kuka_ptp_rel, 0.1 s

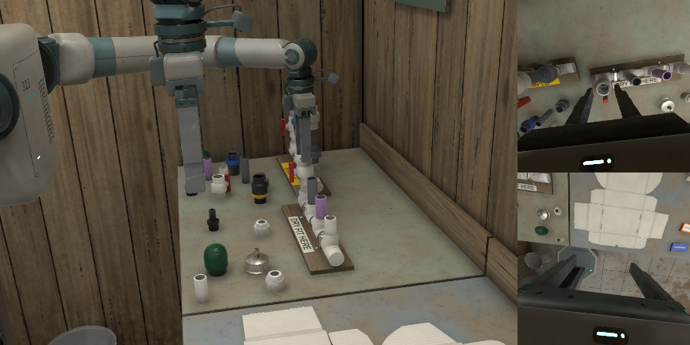R joints -16 134 26 130 127 -67 49, 418 -314 397, 0 0 -100, 0 -100 0, 128. L joints 81 44 -82 84 83 -91 41, 684 323 175, 0 0 -100, 3 -100 0, 51. Torso joints 763. Base. Camera 440 -1114 682, 8 93 -36, 99 -11 -6

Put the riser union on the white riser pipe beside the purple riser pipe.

R: PTP_REL {A1 0.04, A2 0.05, A3 0.04, A4 0.05, A5 0.04, A6 0.01, A7 0.06}
L: PTP_REL {A1 0.00, A2 2.77, A3 0.52, A4 3.22, A5 0.45, A6 -0.55, A7 0.44}
